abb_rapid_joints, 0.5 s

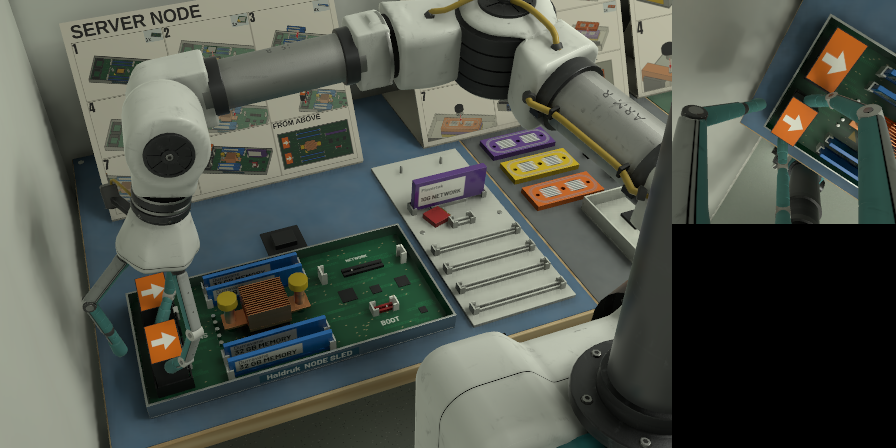R joints 104 -5 -95 82 -80 72 -5, 420 284 910, 1 23 -97, 1 -97 -23, 59, tips 0 -33 199, 33 16 199, -33 16 199. Torso joints 277. Camera -167 242 1575, 71 -23 -66, -33 -94 -2
MoveAbsJ [104.3,-4.9,-95.4,82.1,-80.3,71.9,-4.6], vmax, fine, tool0;
g_MoveTo 58.5;
Set_thumb [0.0,-33.3,199.2];
Set_index [33.2,16.4,199.4];
Set_middle [-32.7,16.4,199.3];
Set_torso [276.6];

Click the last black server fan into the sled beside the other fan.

MoveAbsJ [104.3,-5.1,-95.3,81.8,-80.3,72.1,-4.8], vmax, fine, tool0;
g_MoveTo 43.9;
Set_thumb [0.0,-33.5,200.0];
Set_index [-14.7,13.6,186.4];
Set_middle [15.3,14.3,186.2];
